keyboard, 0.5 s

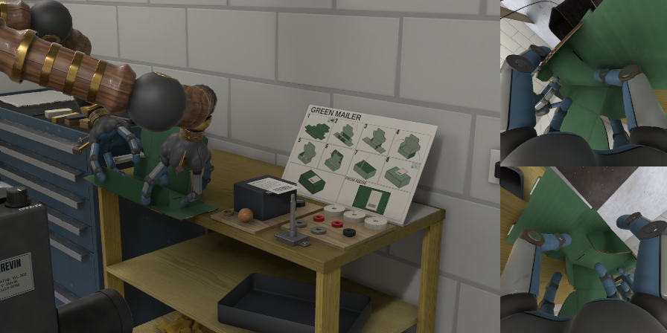R -200 535 1682, -28 91 31, -61 -41 68, 73, tips 0 -45 179, 90 0 179, 0 47 179, -89 0 179. L -355 525 1869, 51 68 -53, -47 74 49, 71, tips 0 40 180, 90 4 182, 0 -50 179, -71 6 177. Base. Camera 573, 0 27 96, 100 0 0

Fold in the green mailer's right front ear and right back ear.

R> z4 L> z14 thumb 0 6 -2 index 1 2 -2 ring 9 -6 2
